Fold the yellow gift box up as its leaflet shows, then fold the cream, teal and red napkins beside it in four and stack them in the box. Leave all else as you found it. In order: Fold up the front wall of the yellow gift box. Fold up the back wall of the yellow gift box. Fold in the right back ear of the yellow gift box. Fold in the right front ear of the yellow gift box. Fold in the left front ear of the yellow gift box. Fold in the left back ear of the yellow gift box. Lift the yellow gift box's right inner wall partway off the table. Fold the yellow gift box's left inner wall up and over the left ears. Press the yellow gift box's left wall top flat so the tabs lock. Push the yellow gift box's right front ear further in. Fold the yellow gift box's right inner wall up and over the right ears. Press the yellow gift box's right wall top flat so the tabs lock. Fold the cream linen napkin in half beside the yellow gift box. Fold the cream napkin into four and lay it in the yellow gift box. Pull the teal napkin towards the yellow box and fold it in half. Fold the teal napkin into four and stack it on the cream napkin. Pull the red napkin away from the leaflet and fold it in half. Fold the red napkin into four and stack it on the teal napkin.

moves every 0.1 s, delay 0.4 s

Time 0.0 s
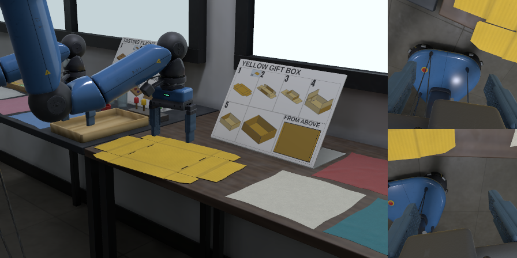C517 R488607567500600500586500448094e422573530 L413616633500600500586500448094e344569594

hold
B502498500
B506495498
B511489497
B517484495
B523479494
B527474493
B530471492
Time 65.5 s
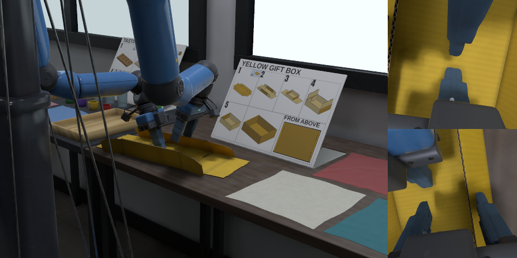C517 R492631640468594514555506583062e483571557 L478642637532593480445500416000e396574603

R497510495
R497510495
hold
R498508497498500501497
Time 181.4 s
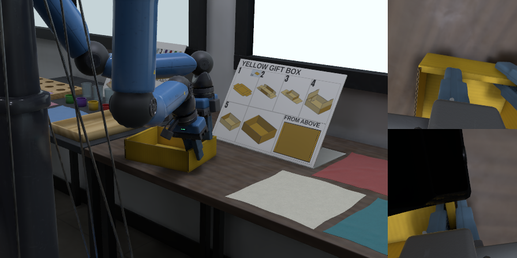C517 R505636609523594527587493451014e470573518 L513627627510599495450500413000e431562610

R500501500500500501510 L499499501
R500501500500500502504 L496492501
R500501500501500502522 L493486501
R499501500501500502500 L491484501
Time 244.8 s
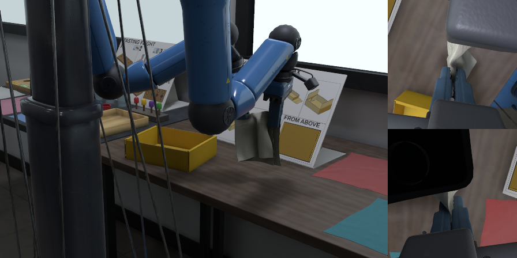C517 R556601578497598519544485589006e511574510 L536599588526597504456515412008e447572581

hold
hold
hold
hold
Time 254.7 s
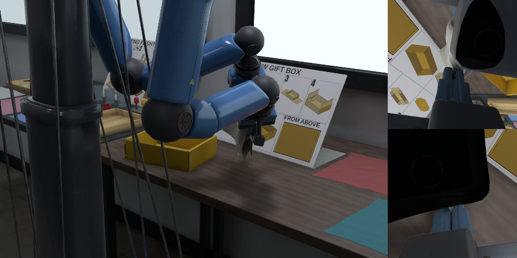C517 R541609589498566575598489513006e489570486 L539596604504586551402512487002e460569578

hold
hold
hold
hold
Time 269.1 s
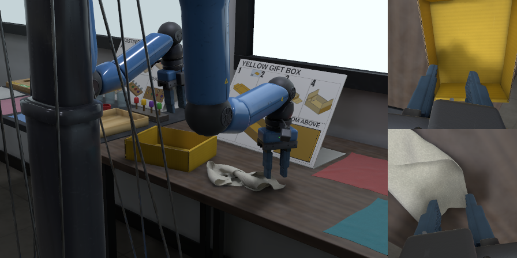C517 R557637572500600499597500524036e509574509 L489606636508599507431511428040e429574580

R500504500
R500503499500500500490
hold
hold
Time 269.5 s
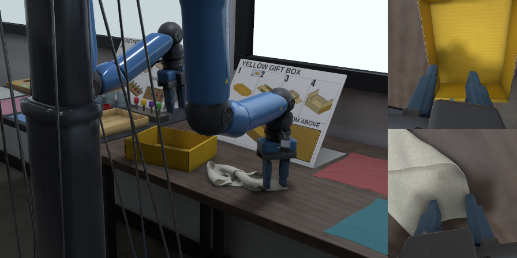C517 R557643572500600499597500524036e509574509 L489606636508599507431511428040e429574580

hold
R500503499500500499497
R500503499500500499504
R501503499500500500497
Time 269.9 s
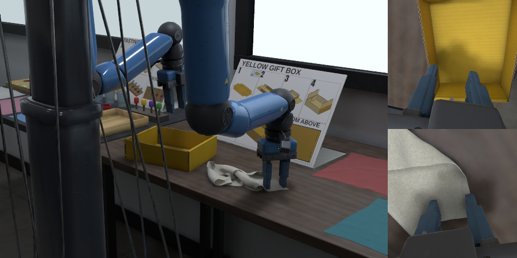C517 R557643572500600500597500524036e510574509 L489606636508599507431511428040e429574580

hold
hold
R499503499
hold
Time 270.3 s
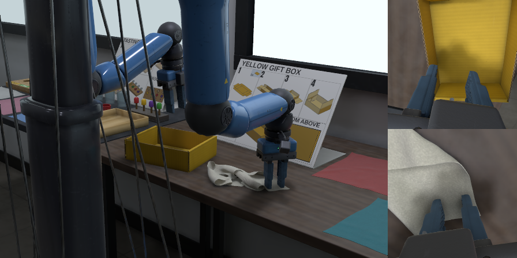C517 R557643572500600500597500524026e509574509 L489606636508599507431511428040e429574580

hold
R500503499499500499492
hold
hold
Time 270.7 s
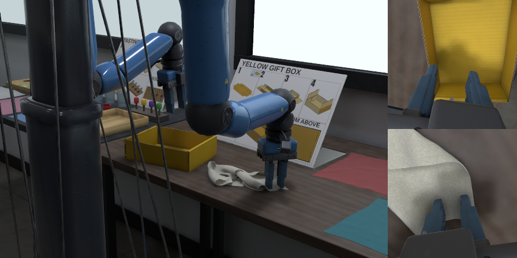C517 R557643572499600500597501524023e509574509 L489606636508599507431511428040e429574580

hold
R501503499500501500495
hold
R501503499500500499496
hold
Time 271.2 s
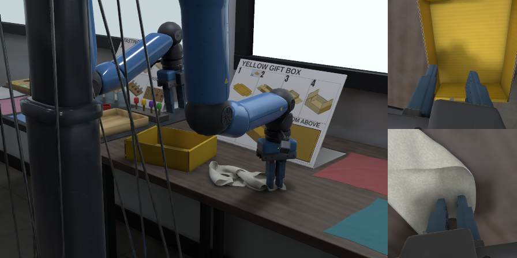C517 R557643572500600500597500524016e509574509 L489606636508599507431511428040e429574580

R500503499499500500500
hold
hold
hold
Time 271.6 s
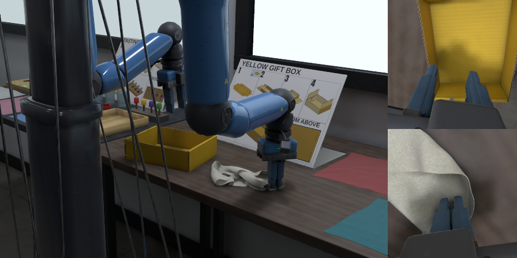C517 R557643572499600501597500523007e509574509 L489606636508599507431511428040e429574580

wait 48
R502493499500496500500
R505482498500492500500
R509478497500491500495
R513479496500491500500
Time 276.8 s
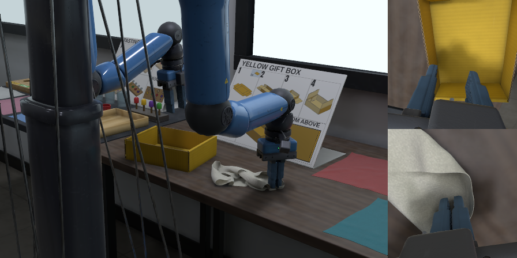C517 R557643572500600500597500524007e509574509 L489606636508599507431511428040e429574580

R517482495500490500500
R519485494500490500500
R514491496500494500500
R506497498
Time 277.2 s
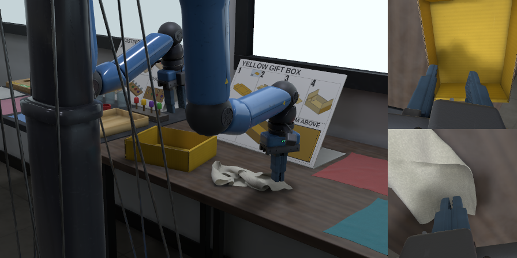C517 R559637571500600500595500533004e510574509 L490606636508599507431511428040e429575580

hold
hold
R497501501500494500523
R494503503500488500540
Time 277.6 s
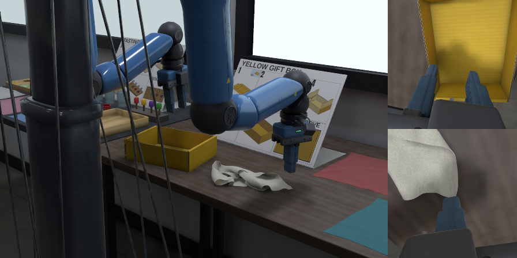C517 R566630569500600500590500545000e512574511 L489606636508599507431511428040e429574580

R493504504500487500540
R493505503500487499540
R492508503500489499540
R492511504500493500529
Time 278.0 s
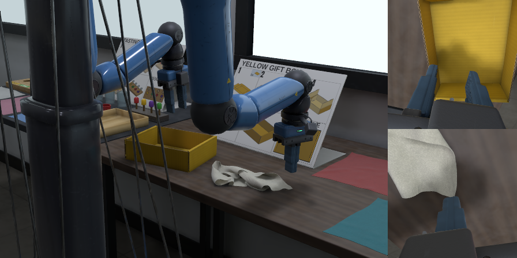C517 R566631569500600500588500548000e512574511 L489606636508599507431511428040e429574580

R495513503500497500500
R497514502
R499515501
R500516501
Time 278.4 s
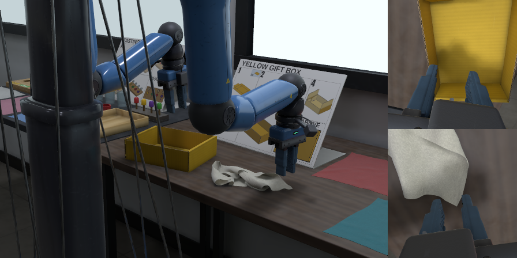C517 R564633571500600500578500563026e511574510 L489606636508599507431511428040e429574580

R500514500
R500509500
R500504500
hold
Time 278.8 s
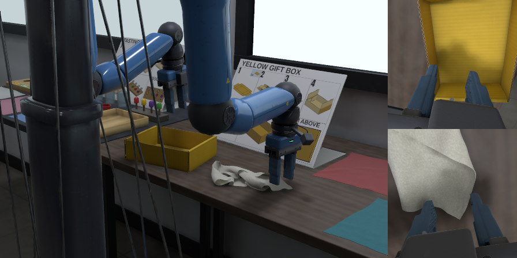C517 R561640572500600500575500566048e511574510 L489606636508599507431511428040e429574580

hold
R500504499500500500500
hold
R500504499500500499490
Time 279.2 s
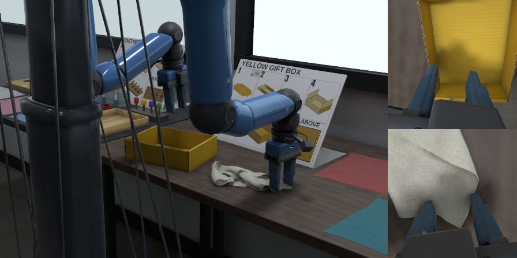C517 R562643572500600500575500566048e511574511 L489606636508599507431511428040e429574580

R500504499500500499490
R500504499500500500490
hold
R500504500500500499496
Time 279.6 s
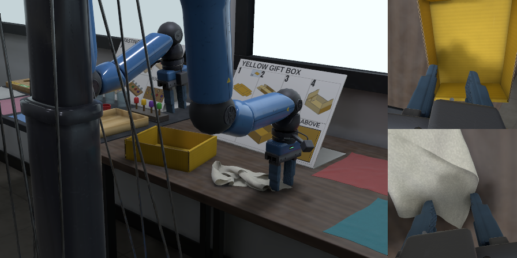C517 R562643572500600500575500566048e511574511 L489606636508599507431511428040e429574580

hold
hold
hold
R501504500500500499493
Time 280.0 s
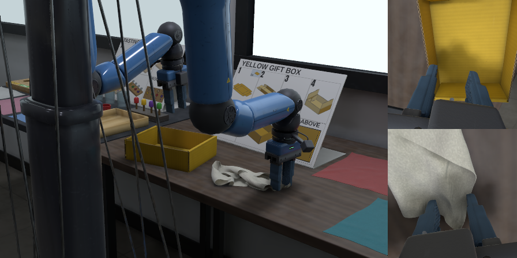C517 R561643572499600500575501566039e511574511 L489606636508599507431511428040e429574580

hold
R501504500500500499494
hold
R501504500500501499493
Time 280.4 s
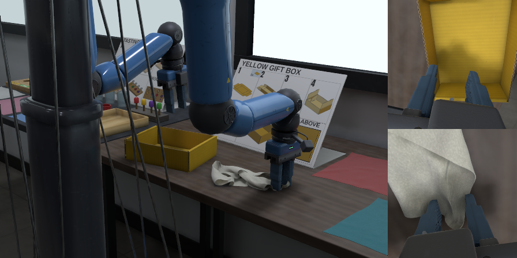C517 R561643572499600500575500566029e511574511 L489606636508599507431511428040e429574580

hold
R500504499500500500494
hold
R501504500500500499497
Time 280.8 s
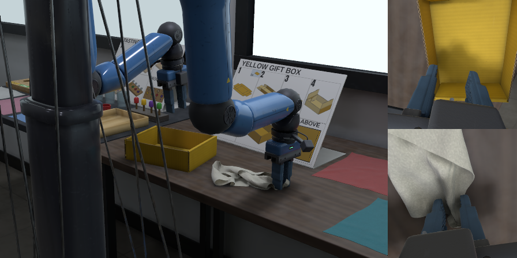C517 R561643572500600500575500566017e511574511 L489606636508599507431511428040e429574580

hold
R500504499
R500504499500500500495
hold
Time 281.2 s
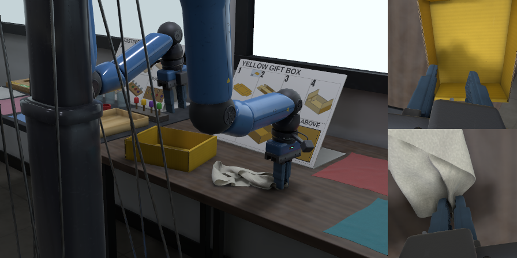C517 R561643572499600500575500566006e511574511 L489606636508599507431511428040e429574580

hold
hold
hold
R500492499500500498500
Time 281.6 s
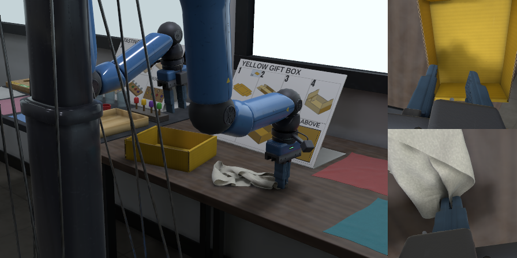C517 R562643572500600501575500567003e511574511 L489606636508599507431511428040e429574580

R501480499501500498500
R503473499502500498500
R504472498502500498500
R505473497502500498500
R506474496502501498500
R508474495502500498500
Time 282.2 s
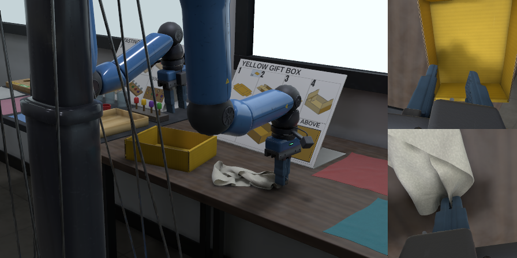C517 R562639572502600501575498567003e510574509 L489606636508599507431511428040e429575580

R510475495501500498500
R511476494501500497500
R511476494502500497500
R512477493502500498500
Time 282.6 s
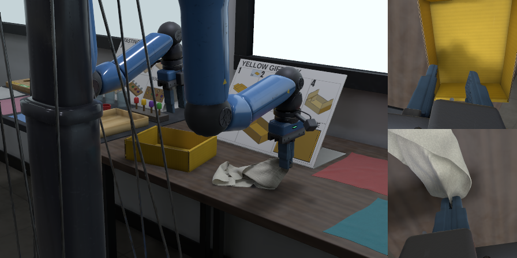C517 R564627571505600505575493566003e509574508 L489606636508599507431511428040e429574580

R514478492502500498500
R514479491502500498500
R515479490502500498500
R516480490502500497500
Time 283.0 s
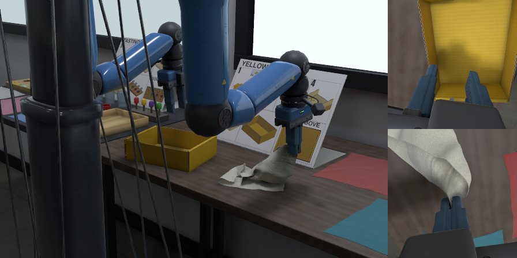C517 R569616568509599508574488566003e509574508 L489606636508599507431511428040e429574580

R517481490502500497500
R517482489501500498500
R517484490501500498500
R510490494
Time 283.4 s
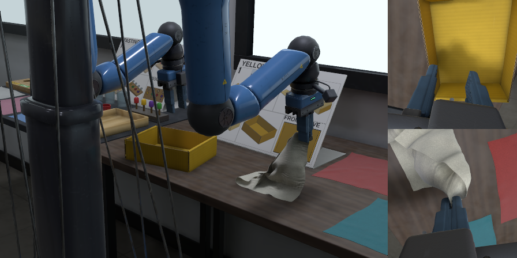C517 R575606564511599511574484565003e511574509 L489606636508599507431511428040e429574580

hold
R500500500
hold
hold
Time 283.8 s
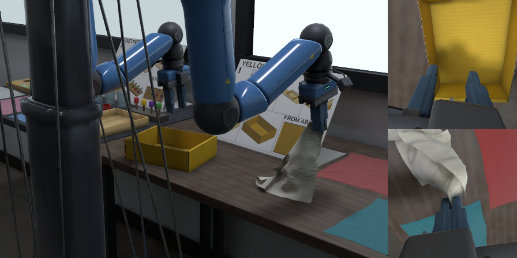C517 R582598559515598513573480565003e514574510 L489606636508599507431511428040e429574580

hold
R500500500501500500500
hold
R499500500
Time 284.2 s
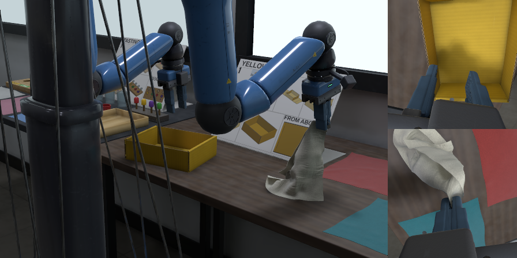C517 R583597559515598513573480565003e514574511 L489606636508599507431511428040e429574580

hold
hold
hold
hold
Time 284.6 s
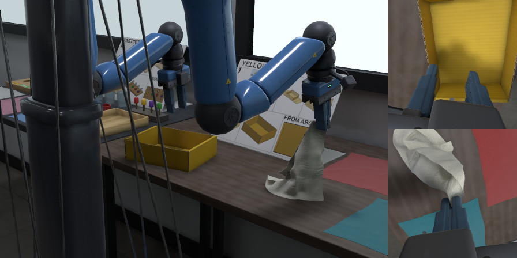C517 R583597559515598514573479565003e514574510 L489606636508599507431511428040e429574580

R498487504502500497500
R496474508504500495500
R493471510504500495500
R492472512504500496500
R491473514505500496500
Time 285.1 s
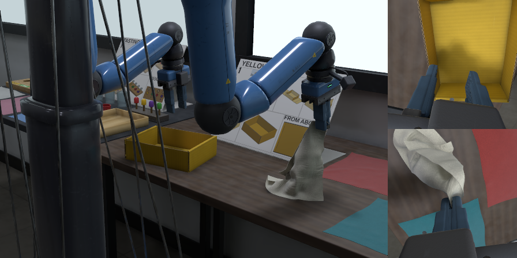C517 R583598559515598514573479565003e514574510 L489606636508599507431511428040e429574580

R490475515505500495500
R488477517504500495500
R487478518504500495500
R486479519505500495500
